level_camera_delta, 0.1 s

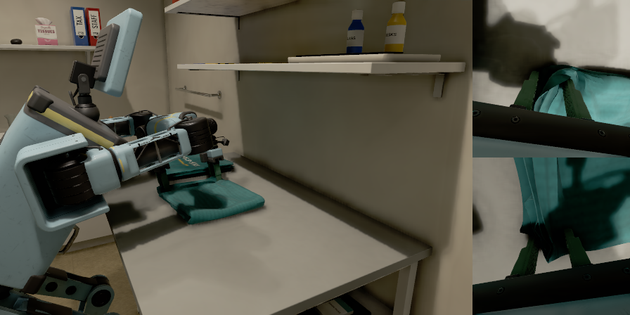R -265 438 1143, 23 97 -7, 51 -18 -84, 39. L -81 438 1245, 18 97 -13, 49 -20 -85, 37. Base. Camera 1236, 0 27 96, 100 0 0

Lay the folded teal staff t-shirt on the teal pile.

R501502498499500499498 L501501500500500500497 B500500500
